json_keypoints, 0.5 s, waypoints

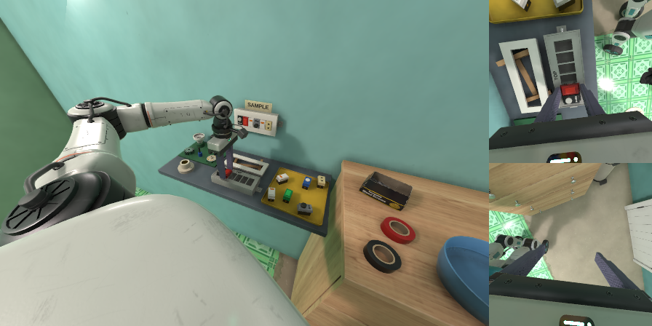R 307 -523 1064, 0 0 -100, 0 -100 0, 128. L 364 516 908, 0 0 -100, -88 -47 0, 49. Base. Head 53 38. Camera 122 69 1342, 47 63 -61, 80 -60 0
{"right": {"points": [307.1, -523.0, 1184.1, 307.1, -449.0, 1064.1, 307.2, -597.0, 1064.1]}, "left": {"points": [363.6, 516.0, 1028.1, 333.4, 499.5, 908.0, 394.4, 532.1, 908.1]}, "base": [0.0, 0.0, 0.000], "head": [0.929, 0.662]}

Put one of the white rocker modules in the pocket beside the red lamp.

{"right": {"points": [307.3, -523.0, 1183.8, 307.3, -449.0, 1063.8, 307.3, -597.0, 1063.8]}, "left": {"points": [401.4, 482.7, 1068.3, 367.5, 472.1, 948.2, 436.8, 492.4, 948.5]}, "base": [-0.1, 0.0, 0.000], "head": [0.927, 0.663]}
